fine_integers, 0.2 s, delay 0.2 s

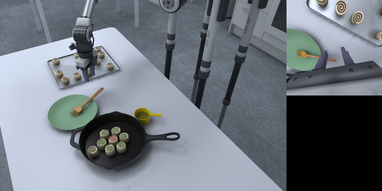R 673 -40 840, 0 0 -100, -78 -62 0, 43. Base. Camera 921 905 1590, -37 -63 -68, -87 50 0
67330,-3996,83999,-28260,13676,6,4334,0,0,0

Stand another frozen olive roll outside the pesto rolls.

62872,-15644,83993,-26923,16212,-32,4334,1,0,0
